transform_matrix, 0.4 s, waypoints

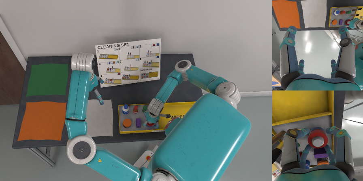R 278 -73 867, -1 0 -100, 16 99 0, 61, tips 0 -37 123, 37 0 123, 0 37 123, -37 0 123. L 491 174 1302, 0 0 -100, 0 -100 0, 126, tips 0 73 123, 73 0 123, 0 -73 123, -73 0 123. Base. Camera 87 436 2167, 27 -41 -87, -75 -66 8
right matrix: -0.987 0.160 -0.005 0.278 0.160 0.987 -0.001 -0.073 0.005 -0.002 -1.000 0.867; gripper: 0.061; thumb: 0.000 -0.037 0.123; index: 0.037 0.000 0.123; middle: 0.000 0.037 0.123; ring: -0.037 0.000 0.123
left matrix: 1.000 0.000 -0.002 0.491 0.000 -1.000 0.000 0.174 -0.002 0.000 -1.000 1.302; gripper: 0.126; thumb: 0.000 0.073 0.123; index: 0.073 0.000 0.123; middle: 0.000 -0.073 0.123; ring: -0.073 0.000 0.123
base: 0.000 0.000 0.000

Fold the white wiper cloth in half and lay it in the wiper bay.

right matrix: -0.987 0.160 -0.003 0.279 0.160 0.987 -0.009 -0.074 0.002 -0.009 -1.000 0.970; middle: 0.000 0.038 0.123
left matrix: 1.000 0.000 -0.001 0.491 0.000 -1.000 0.000 0.174 -0.001 0.000 -1.000 1.302
